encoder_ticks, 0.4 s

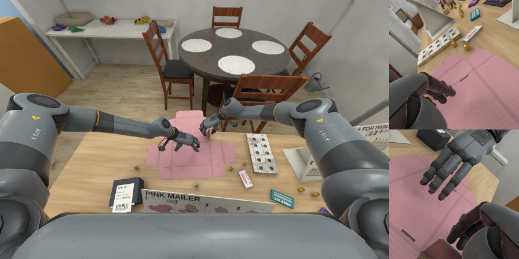R joints 70 38 -114 55 -17 46 70, 569 -88 59, -1 1 -100, -14 99 1, 28, tips 17 26 123, 26 70 125, 6 70 124, -15 72 121. L joints 72 50 -115 91 -31 17 92, 455 44 65, 0 -1 -100, -6 100 -1, 96, tips 17 13 122, 29 -106 123, 6 -107 125, -18 -107 121. Torso joints 793. Base. Head 0 54. Camera 123 0 718, 58 0 -81, 0 -100 0
2846,2476,754,2676,1859,2574,2842,28,17,26,123,26,70,125,6,70,124,-15,72,121,2864,2620,740,3080,1696,2245,3090,96,17,13,122,29,-106,123,6,-107,125,-18,-107,121,793,0,0,2048,2048,2668

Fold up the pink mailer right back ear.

2840,2470,755,2668,1861,2573,2837,30,17,24,124,26,69,125,6,70,125,-15,70,121,2864,2620,740,3080,1696,2245,3090,96,17,12,122,29,-106,123,6,-107,125,-18,-107,121,793,0,0,2048,2048,2667
